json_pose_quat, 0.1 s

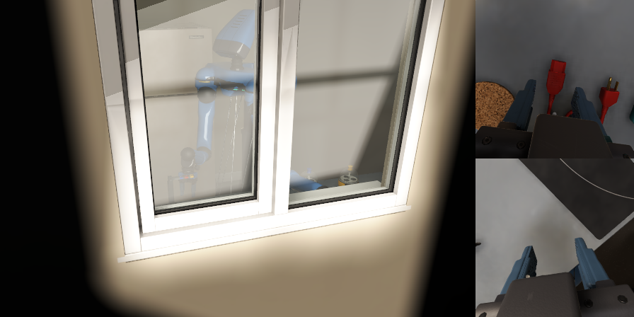R 449 56 79, 14 10 -99, 48 -87 -2, 56. L 188 734 53, -13 -17 -98, -78 63 0, 52. Base. Camera 1560 1650 1094, -63 -68 -39, -73 68 0
{"right": {"position": [0.449, 0.056, 0.079], "rotation": [0.033, -0.965, -0.249, -0.080], "gripper": 0.056}, "left": {"position": [0.188, 0.734, 0.053], "rotation": [0.097, 0.429, -0.897, 0.046], "gripper": 0.052}, "base": [0.000, 0.000, 0.000]}

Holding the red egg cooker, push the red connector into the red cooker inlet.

{"right": {"position": [0.450, 0.057, 0.078]}, "left": {"position": [0.189, 0.736, 0.037], "rotation": [0.146, 0.423, -0.891, 0.071], "gripper": 0.049}}
